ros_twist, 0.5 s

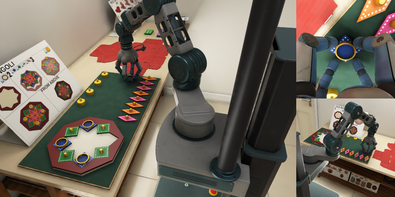R 460 -351 37, 0 0 -100, -3 100 0, 50, tips 0 -35 158, 34 0 158, 0 34 158, -34 0 158. Base. Camera 7 636 665, 27 -76 -59, -95 -31 -4

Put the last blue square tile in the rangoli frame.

twist: {linear: {x: 0.001, y: 0.000, z: -0.008}, angular: {x: 0.00, y: 0.00, z: 0.00}}
gripper: {position: 0.043}
thumb: {thumb_x: 0.000, thumb_y: 0.012, thumb_z: 0.000}
index: {index_x: -0.012, index_y: 0.000, index_z: 0.000}
middle: {middle_x: 0.000, middle_y: -0.009, middle_z: 0.000}
ring: {ring_x: 0.009, ring_y: 0.000, ring_z: 0.000}
cmd_vel: {linear: {x: 0.000, y: 0.000}, angular: {z: 0.000}}
